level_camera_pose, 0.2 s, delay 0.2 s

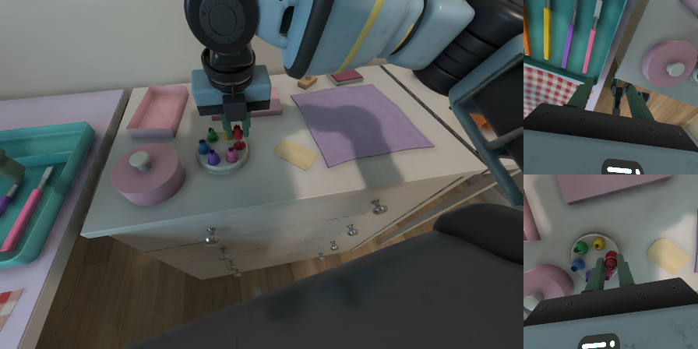R -49 263 291, -4 98 17, 99 1 17, 22. L -338 186 127, -1 100 1, 95 0 31, 60. Base. Head -18 55. Camera 1143, 0 82 57, 100 0 0
R488566323496598517599501517022 L415546282499600501595500531060 B500500500 E500500

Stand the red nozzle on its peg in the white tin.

R488568323496598517599501517019
